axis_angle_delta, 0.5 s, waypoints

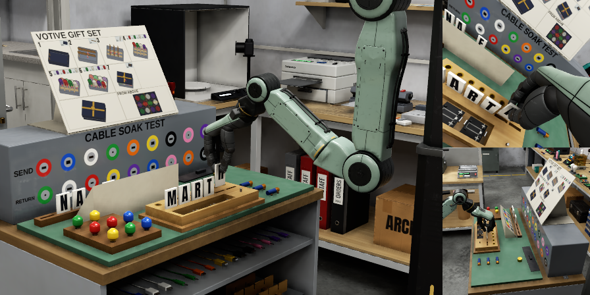R 510 -21 125, 2 0 -100, 98 -17 2, 1, tips 19 45 148, 30 65 149, 8 66 149, -13 51 67. Base. Camera -462 1568 627, 51 -83 -24, -85 -52 1

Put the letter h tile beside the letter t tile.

position: 0.0 0.0 -1.1; rotation: -0.59 0.23 -0.77 0.7; gripper: 0.0; thumb: 0.1 1.3 -0.4; index: -0.1 -0.6 -0.2; middle: 0.0 -0.6 -0.3; ring: 0.0 -0.1 0.1
base: 0.0 0.0 0.0
